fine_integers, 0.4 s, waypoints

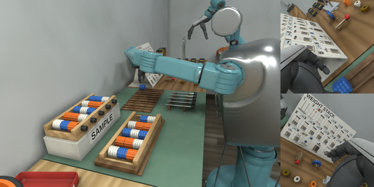R 440 -282 317, 0 0 -100, 100 0 0, 96, tips 15 -12 123, 21 106 124, 4 106 125. L 688 29 79, 0 0 -100, -30 95 0, 27, tips 15 -17 124, 15 -76 125, 7 -43 74. Base. Camera -10 939 447, 58 -73 -37, -80 -60 -7
44018,-28156,31653,22215,22207,2,9600,1503,-1202,12308,2122,10563,12425,404,10632,12533,68829,2876,7932,4711,-31023,17,2742,1493,-1732,12399,1459,-7641,12520,661,-4307,7371,0,0,0

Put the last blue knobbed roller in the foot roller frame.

44020,-28154,31659,22217,22202,7,9600,1500,-1198,12309,2123,10560,12426,403,10630,12534,68969,3053,4009,4726,-31086,68,2824,1509,-1752,12401,1455,-7633,12522,662,-4346,7305,-1,4,0
